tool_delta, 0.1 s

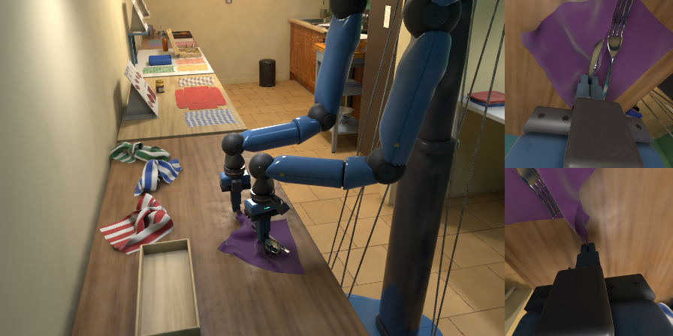R -68 709 1218, 0 100 -1, -98 0 -21, 2. L 17 701 1035, 0 100 0, 89 0 46, 6. Base. Camera 1540, -1 42 91, 100 2 0

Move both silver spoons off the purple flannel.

R498500500500499500501 L492500499500499500499 B500500500
